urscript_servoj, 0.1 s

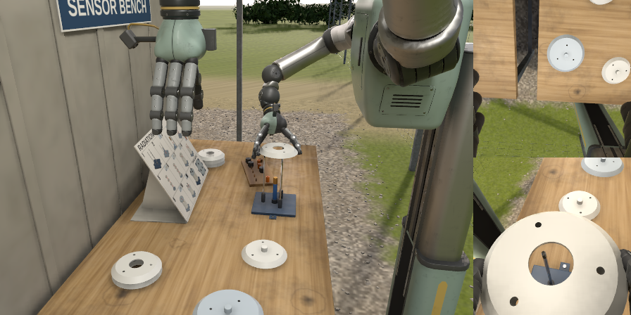R joints 49 80 -77 115 -52 34 107, 323 -230 214, -21 77 -60, 96 27 1, 119, tips 0 -70 146, 23 78 145, 0 67 147, -23 79 145. L joints 156 51 -140 113 -84 36 -134, 448 352 496, 0 0 -100, 0 -100 0, 126, tips 0 76 145, 23 -74 147, 0 -74 147, -23 -74 147. Torso joints 939. Base. Camera 263 936 660, 16 -91 -38, -99 -17 0
servoj([0.8590, 1.3965, -1.3517, 2.0030, -0.9129, 0.5941, 1.8613]) # right
rq_move(15) # right
set_thumb([0.000, -0.070, 0.146]) # right
set_index([0.023, 0.078, 0.145]) # right
set_middle([0.000, 0.067, 0.147]) # right
set_ring([-0.023, 0.079, 0.145]) # right
servoj([2.7236, 0.8898, -2.4403, 1.9658, -1.4611, 0.6308, -2.3354]) # left
rq_move(0) # left
set_thumb([0.000, 0.076, 0.145]) # left
set_index([0.023, -0.074, 0.147]) # left
set_middle([0.000, -0.074, 0.147]) # left
set_ring([-0.023, -0.074, 0.147]) # left
set_torso([0.939])
set_base([0.000, 0.000, 0.0000])

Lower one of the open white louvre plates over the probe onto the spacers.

servoj([0.8642, 1.3973, -1.3507, 1.9773, -0.9360, 0.6018, 1.8367]) # right
rq_move(45) # right
set_thumb([0.000, -0.045, 0.150]) # right
set_index([0.023, 0.079, 0.145]) # right
set_middle([0.000, 0.028, 0.150]) # right
set_ring([-0.023, 0.078, 0.145]) # right
